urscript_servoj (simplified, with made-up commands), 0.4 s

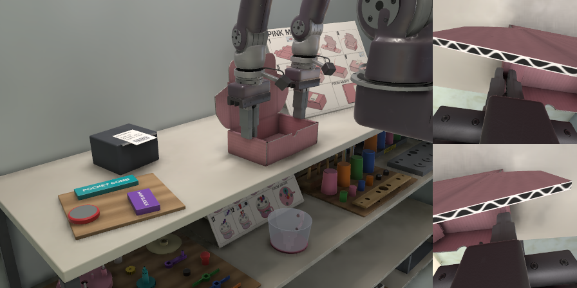R joints -13 52 -1 111 13 18 0, 437 -84 72, 0 7 -100, 3 -100 -7, 0. L joints -11 42 17 103 0 18 12, 431 116 71, 0 0 -100, 1 -100 0, 8. Torso joints 798. Base. Camera -221 797 404, 70 -62 -36, -67 -74 -3
right: servoj([-0.2311, 0.9126, -0.0204, 1.9320, 0.2203, 0.3105, -0.0050])
right: rq_move(255)
left: servoj([-0.1962, 0.7390, 0.2918, 1.7935, -0.0032, 0.3133, 0.2085])
left: rq_move(234)
set_torso([0.798])
set_base([0.000, 0.000, 0.0000])

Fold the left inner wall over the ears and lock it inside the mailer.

right: servoj([-0.2101, 0.8874, 0.0124, 1.9261, 0.5624, 0.3382, -0.3501])
left: servoj([-0.1945, 0.7498, 0.2956, 1.7871, 0.0014, 0.3009, 0.2045])
left: rq_move(231)
set_torso([0.797])
set_base([0.000, 0.000, 0.0002])
